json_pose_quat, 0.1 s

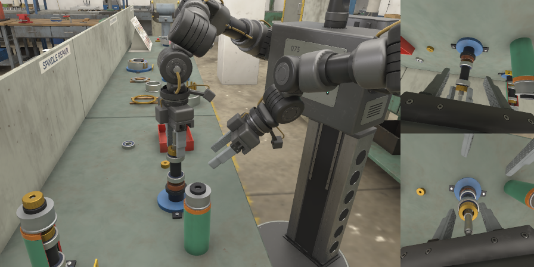R 591 -15 988, 0 0 -100, 9 100 0, 50. L 513 50 974, 55 -44 -71, 63 77 0, 70. Base. Camera 909 569 1353, -50 -75 -44, -84 55 2
{"right": {"position": [0.591, -0.015, 0.988], "rotation": [0.001, 0.043, 0.999, -0.001], "gripper": 0.050}, "left": {"position": [0.513, 0.050, 0.974], "rotation": [0.361, 0.311, 0.870, -0.127], "gripper": 0.070}, "base": [0.000, 0.000, 0.000]}

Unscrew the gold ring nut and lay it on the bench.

{"right": {"rotation": [0.001, 0.148, 0.989, -0.001]}, "left": {"position": [0.514, 0.050, 0.974]}}
